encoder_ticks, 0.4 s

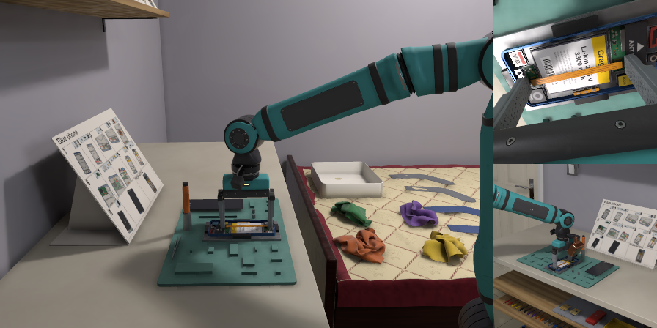R joints 15 1 112 0 67 70, 622 -148 833, 0 0 -100, 100 9 0, 107. Base. Camera 538 821 1274, 8 -95 -29, -100 -8 -1
2217,2060,3324,2049,2807,2844,107,0,0,2048

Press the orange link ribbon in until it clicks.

2217,2059,3321,2049,2812,2845,107,0,0,2048
